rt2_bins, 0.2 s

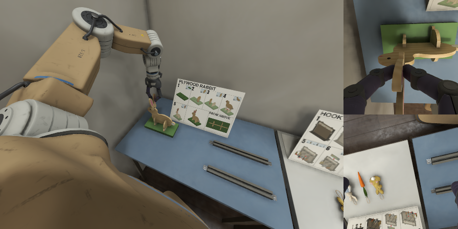R 391 -389 370, 0 0 -100, 0 100 0, 126, tips 0 -74 146, 0 74 147. L 428 483 223, -3 4 -100, 29 -96 -5, 1, tips 0 8 145, 0 -10 146. Base. Head 40 46. Camera 81 53 656, 53 45 -72, 64 -76 0

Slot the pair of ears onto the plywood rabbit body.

0 128 128 128 128 128 128 0 128 128 128 128 128 128 128 128 124 128 128 128 255 128 128 128 128 128 128 128 128 128 128 128
